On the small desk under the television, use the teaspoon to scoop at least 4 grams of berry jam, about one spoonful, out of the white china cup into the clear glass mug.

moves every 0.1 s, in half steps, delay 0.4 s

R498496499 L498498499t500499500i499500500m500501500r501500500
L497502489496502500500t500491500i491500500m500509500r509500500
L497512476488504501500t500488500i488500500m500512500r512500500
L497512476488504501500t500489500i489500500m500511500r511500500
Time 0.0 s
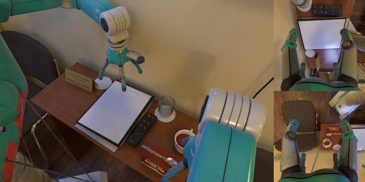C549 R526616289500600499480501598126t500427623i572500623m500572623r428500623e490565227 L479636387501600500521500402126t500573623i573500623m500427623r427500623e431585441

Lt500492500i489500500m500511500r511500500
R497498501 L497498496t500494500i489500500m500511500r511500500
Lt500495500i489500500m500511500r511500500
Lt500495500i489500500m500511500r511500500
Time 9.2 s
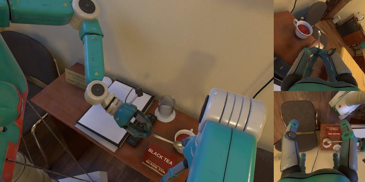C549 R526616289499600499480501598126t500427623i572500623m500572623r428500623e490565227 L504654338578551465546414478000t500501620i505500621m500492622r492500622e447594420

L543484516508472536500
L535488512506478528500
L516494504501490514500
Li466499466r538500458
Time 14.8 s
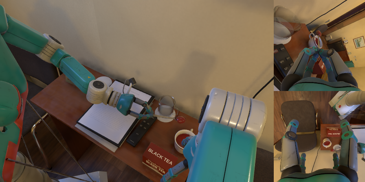C549 R526616289499600499480501598126t500427623i572500623m500572623r428500623e490565227 L505661362593527474532406516000t500501621i505500621m500493622r493500622e403633422

L492472536491480525500t499482487i469495471m498539453r539500452
L506464523483482536500t499482487i469495471m498539453
L518464509466478543500t499482487i469495471m498539453
L524468501452472545500t499483487i469495471m498539453r539500451
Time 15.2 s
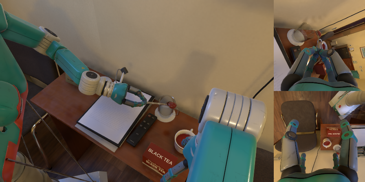C549 R526616289499600499480501598126t500427623i572500623m500572623r428500623e490565227 L500658374593535489537410522000t500502621i505500621m500493622r493500622e398629429

L528474499444462543500t499483487i469495471m498539453
L531480501443454540500t499483487i469495471m498539453
L530488500442444533500t499483487i469495471m498539453r539500450
L528496503443436526500t499483488i469495472m498539453
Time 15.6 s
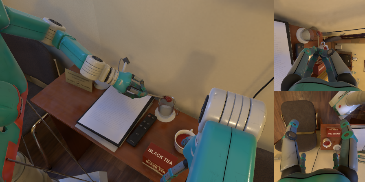C549 R526616289499600499480501598126t500427623i572500623m500572623r428500623e490565227 L502652379582558494554429545000t500502621i505500621m500493622r493500622e406622434

L525504504448430522500t499483488i469495472m498539454e517536439
L522510505453426520500t499483488i469494472m498539454e516536431
L520518504459430517500t499483488i469494472m498539454
L518524505467440514500t499483488i469494472m498539454r540500449
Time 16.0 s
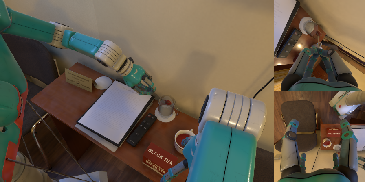C549 R526616289499600499480501598126t500427623i572500623m500572623r428500623e490565227 L508649379567574491542472587000t500502621i505500621m500493622r493500622e415622429

L511528506477456510500t499483488i469494473m498539454
L505524503488474505500t499483488i469494473m498539454
L501514503496488503500t499483487i469494472m498539453r540500448
Lt499483488i470494473m498539454
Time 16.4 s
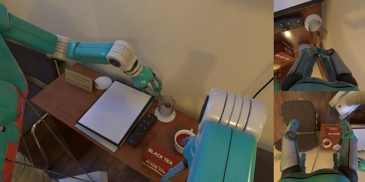C549 R526616289499600499480501598126t500427623i572500623m500572623r428500623e490565227 L513654381558582498487511599000t500502621i505500621m500493622r493500622e420630413

L498498499t499483488i470494473m498539454
Lt499483488i470494473m498539454
Lt499483488i470494473m498539454r540500447
Lt499483488i470494473m498539454
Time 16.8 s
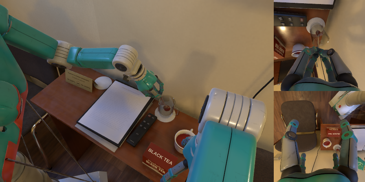C549 R526616289499600499480501598126t500427623i572500623m500572623r428500623e490565227 L514658382555583500475516595000t500502621i505500622m500493622r493500622e420632410

Lt499483488i470494473m498539454
Lt499483488i470494473m498539454
Lt499483488i470494473m498539454r540499446
Lt499483488i470494473m498539454
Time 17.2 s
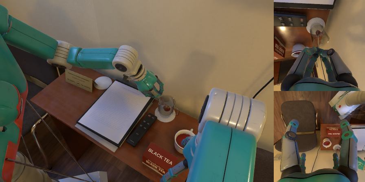C549 R526616289499600499480501598126t500427623i572500623m500572623r428500623e490565227 L514658381555583500475516595000t500502621i505500622m500493622r493500622e420632409

Lt499483488i470493474m498539454
L496498507498498499500t499484488i470493474m498539454r540499445
L495502513500496500500t499484488i470493474m498539454
L494502515501496498500t499484488i470493474m498539454
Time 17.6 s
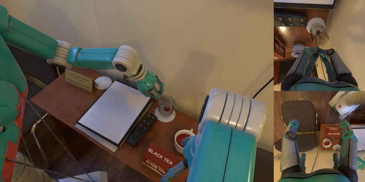C549 R526616289499600499480501598126t500427623i572500623m500572623r428500623e490565227 L514658381555583500475516596000t500502621i505500622m500493622r493500622e420632409

L495500513501496498500t499484488i470493474m498539454
L496500512t499484488i471493474m498539454r540499444
L496498512500498500500t499484488i471493474m498539454
L495494509t499484488i471493474m498539454
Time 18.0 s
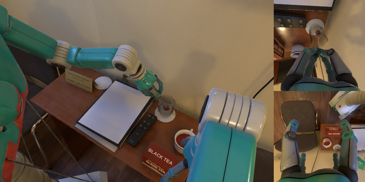C549 R526616289499600499480501598126t500427623i572500623m500572623r428500623e490565227 L514659383555583501473516595000t500502621i505500622m500493622r493500622e419632410

L497488505t499484488i471493474m498539454
L497486501t499484489i471493475m498539455
L498482499t499484489i471493475m498539455
L498480499t499484489i471493475m498539455r540499444
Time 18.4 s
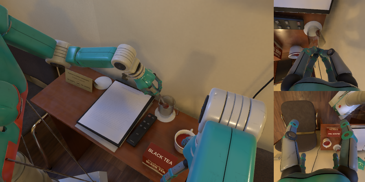C549 R526616289499600499480501598126t500427623i572500623m500572623r428500623e490565227 L513659386556583502472516594000t500502621i505500622m500493622r493500622e418632411

L499480502t499484488i471493475m498539454
L499480502t499484488i471493475m498539454
L497478501t499484488i471493475m497539454
L497478501t499484488i471493475m497539454
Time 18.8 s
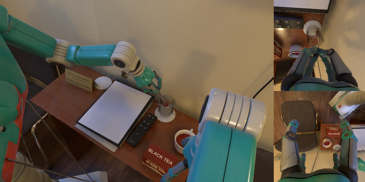C549 R526616289499600499480501598126t500427623i572500623m500572623r428500623e490565227 L513656386556583502472516594000t500502621i505500622m500493622r493500622e418632412

L498478499t499484488i471492475m497539454
L498478495503500499500t499484488i471492475m497539454
L499480488t499484488i471492475m497539454
L500482482502504501500t499484488i471492475m497539454
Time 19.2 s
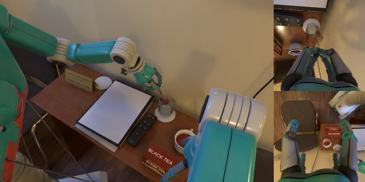C549 R526616289499600499480501598126t500427623i572500623m500572623r428500623e490565227 L513652386556583502472516594000t500502621i505500622m500493622r493500622e420630413

L500480479502508501500t499484489i471492476m497539455
L496474482505516498500t499484489i471492476m497539455
L492468489512526495500t499484489i472492476m497539454
L488464493520538492500t499484488i472492476m497539454
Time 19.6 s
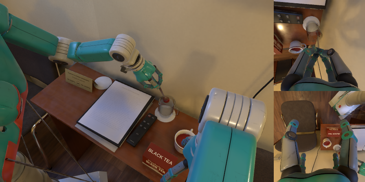C549 R526616289499600499480501598126t500427623i572500623m500572623r428500623e490565227 L513648385556583503472515595000t500502621i505500622m500493622r493500622e421630413

L484466492525550491500t499484488i472492476m497539454e496482537
L485476485530560491500t499484488i472492476m497539454e496480538
L487488477534566491500t499484488i472492476m497539454e498476538
L496498461535566489500t499484488i472492476m497539454
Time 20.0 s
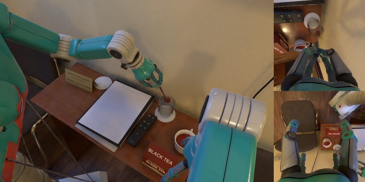C549 R526616289499600499480501598126t500427623i572500623m500572623r428500623e490565227 L512642381558581500492507599000t500502621i505500622m500493622r493500622e423626416

L501504446533566488500t499484488i472492476m497539454
L505506439531564489500t499484488i472492476m497539454
L509504437528562490500t499484488i472492476m497539454
L513504432528560490500t499484488i472492476m497539454
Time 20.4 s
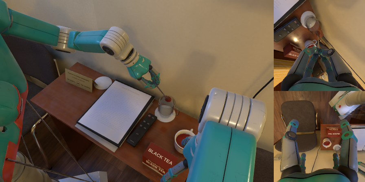C549 R526616289499600499480501598126t500427623i572500623m500572623r428500623e490565227 L510639377561579492532484593000t500502621i505500622m500493622r493500622e422623422

L516506431529560488500t499484488i472492476m497539454
L515514433531560489500t499484488i472492476m497539454
L515524438528556490500t499484488i472492476m497539454e536482470
L515530447523546490500t499484488i472492476m497539454
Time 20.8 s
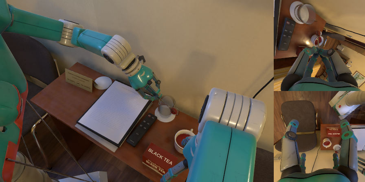C549 R526616289500600499480501598126t500427623i572500623m500572623r428500623e490565227 L512641364561577481568462562000t500502621i505500622m500493622r493500622e428617424

L511532458518534491500t499484488i472492476m497539454
L505520478511520497500t499484488i472492476m497539454
Lt499484488i472492476m497539454
L498496499t499483488i472492476m497539454
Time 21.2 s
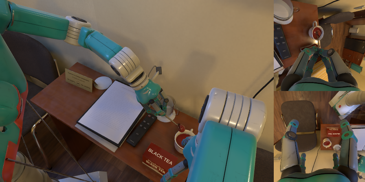C549 R526616289500600499480501598126t500427623i572500623m500572623r428500623e490565227 L516646349556578473583447519000t500502621i505500622m500493622r493500622e437611419

Lt499483488i472492476m497539454
Lt499483488i472492476m497539454
Lt499483488i472492476m497539454
Lt499483488i472492476m497539454
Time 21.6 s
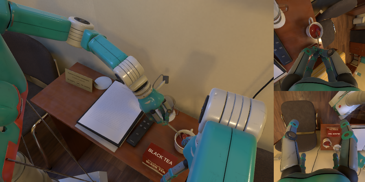C549 R526616289499600499480501598126t500427623i572500623m500572623r428500623e490565227 L518649345555579471583444505000t500502621i505500622m500493622r493500622e440610415

Lt499483488i472492476m497539454
Lt499483488i472492476m497539455
Lt499483488i472492476m497539455
Lt499483488i472492476m497539454
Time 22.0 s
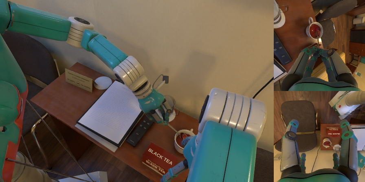C549 R526616289499600499480501598126t500427623i572500623m500572623r428500623e490565227 L518649345555579471583444505000t500502621i505500622m500493622r493500622e440610415

Lt499483488i472492476m497539454
Lt499483488i472492476m497539454
Lt499483488i472492476m497539455
Lt499483488i472492476m497539455
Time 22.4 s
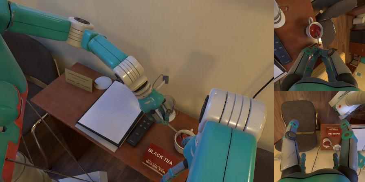C549 R526616289499600499480501598126t500427623i572500623m500572623r428500623e490565227 L518649345555579471583444505000t500502621i505500622m500493622r493500622e440610415

Lt499483488i472492476m497539455
Lt499483488i472492476m497539454
Lt499483488i472492476m497539454
Lt499483488i472492476m497539455
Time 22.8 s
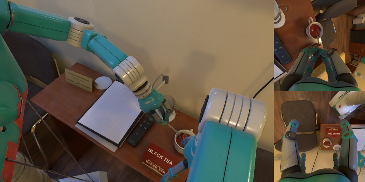C549 R526616289499600499480501598126t500427623i572500623m500572623r428500623e490565227 L518649345555579471583444505000t500502621i505500622m500493622r493500622e440610415

L492498507499498493500t499483488i472492476m497539455
L479498527497496476500t499483488i472492476m497539455
L467498546495494463500t499483488i472492476m497539454
L460496558494492460500t499483488i472492476m497539454
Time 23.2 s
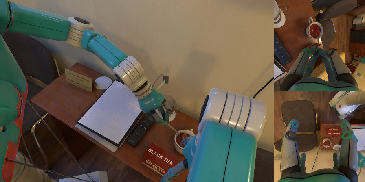C549 R526616289499600499480501598126t500427623i572500623m500572623r428500623e490565227 L518649345555579471583444505000t500502621i505500622m500493622r493500622e440610415

L463496562496488469500t499483488i472492476m497539455e411542544
L468496565499484484500t499483488i472492476m497538455e430528533
L473496565500480496500t499483488i472492476m497539455
L476496562499480497500t499483488i472492476m497539455
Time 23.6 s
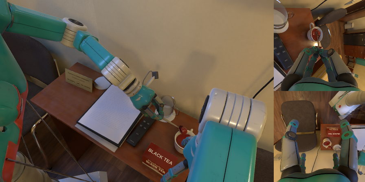C549 R526616289499600499480501598126t500427623i572500623m500572623r428500623e490565227 L513649352570566472571430510000t500502621i505500622m500493622r493500622e432615421

L477496556501480498500t499483488i472492476m496538456
L476498550500480500500t499483488i472492476m496538456
L481496544496478503500t499483488i472492476m496538456
L489496533485476508500t499483488i472492476m496539455
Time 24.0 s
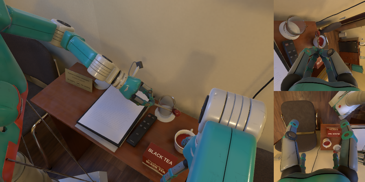C549 R526616289499600499480501598126t500427623i572500623m500572623r428500623e490565227 L507649366579558481561423518000t500502621i505500622m500493622r493500622e416621430

L501494519470470514500t499483488i472492476m496539455
L515494506457462522500t499483488i472492477m496538456
L521494500447454527500t499483488i472492476m496538456e519528456
L525496500444446525500t499483488i472492477m496538456
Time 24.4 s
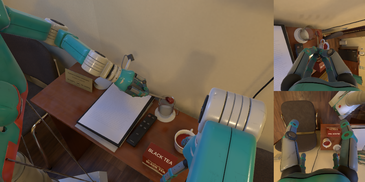C549 R526616289499600499480501598126t500427623i572500623m500572623r428500623e490565227 L502648377581558492558424530000t500502621i505500622m500493622r493500622e409622433

L525502500444440525500t499483488i472492476m496539455
L524504501448434522500i472492476m496538455
L523508503451430519500t499483488i472492476m496538456
L522514505454426519500i472492476m496538456
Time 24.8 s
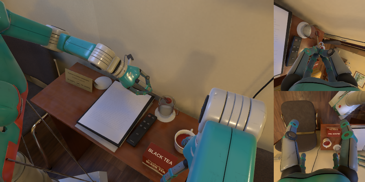C549 R526616289499600499480501598126t500427623i572500623m500572623r428500623e490565227 L505648379573568493552451570000t500502621i505500622m500493622r493500622e410626428

L520518506459430517500i472492476m496538456
L515524506471446512500i472492476m496538456
L509526509482464509500i472492476m496538456
L502522513488476505500i472492476m496538456
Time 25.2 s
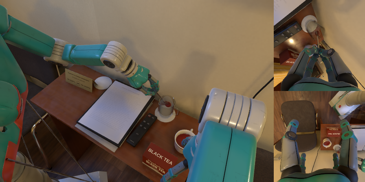C549 R526616289499600499480501598126t500427623i572500623m500572623r428500623e490565227 L511651380563578498513491599000t500502621i505500622m500493622r493500622e415632414

L497516514495484502500i472492476m496538456
L496510516498492499500i472492476m496538456
L495502518498496499500i472492476m496538456
L495500518i472492476m496538456
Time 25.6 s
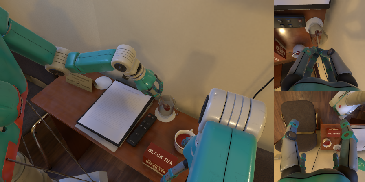C549 R526616289499600499480501598126t500427623i572500623m500572623r428500623e490565227 L514657382555583504475512596000t500502621i505500622m500493622r493500622e419635403

L495498513i472492476m496538456
Li472492476m496538456e496504495
Li472492476m496538456
Li472492476m496538456
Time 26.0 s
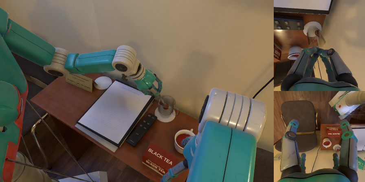C549 R526616289499600499480501598126t500427623i572500623m500572623r428500623e490565227 L513659386555583505470514594000t500502621i505500622m500493622r493500622e417636403

Li472492476m496538456
Li472492476m496538456
Li472492476m496538456
Lt499483488i472492477m496538457
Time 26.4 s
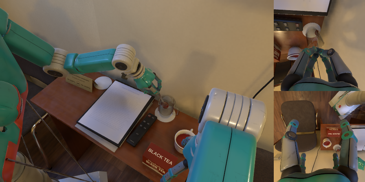C549 R526616289499600499480501598126t500427623i572500623m500572623r428500623e490565227 L513659387555583505470514594000t500502621i505500622m500493622r493500622e416636403

Lt499483488i472492477m496538457
L497492501i472492476m496538456
L496488503i472492476m496538456
L496486503i472492476m496538456
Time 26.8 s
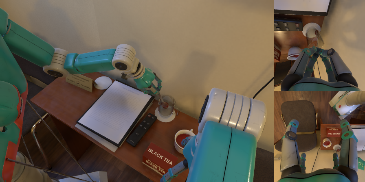C549 R526616289499600499480501598126t500427623i572500623m500572623r428500623e490565227 L513659387555583505470514595000t500502621i505500622m500493622r493500622e416636403

L497484501i472492476m496538456
L497482501t499483488i472492477m496538457
L497482501t499483488i472492477m496538457
L497482501i472492476m496538456
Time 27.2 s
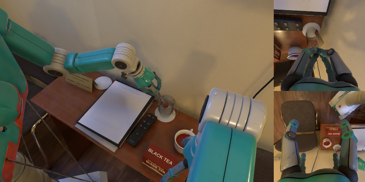C549 R526616289499600499480501598126t500427623i572500623m500572623r428500623e490565227 L512658387555583505470514595000t500502621i505500622m500493622r493500622e417636403

L498480499t499483487i472492476m496538456
L498478499t499483487i472492476m496538456
L498478499t499483488i472492477m496538457
L498478499502500501500t499483488i472492477m496538457
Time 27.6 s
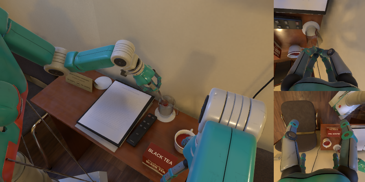C549 R526616289499600499480501598126t500427623i572500623m500572623r428500623e490565227 L512654387555583505470514595000t500502621i505500622m500493622r493500622e418636404

L499478497t499483488i472492477m496538457
L501480489500502500500t499483487i472492476m496538456
L502484483500504500500t499483487i472492476m496538456
L501488480502504501500t499483488i472492477m496538457
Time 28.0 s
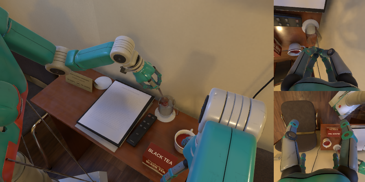C549 R526616289499600499480501598126t500427623i572500623m500572623r428500623e490565227 L512651387555583505470514595000t500502621i505500622m500493622r493500622e419635404

L502490483502504501500t499483488i472492477m495538457
L501494489t499483488i472492477m495538457
Li472492477m496538457
Li472492477m495538457
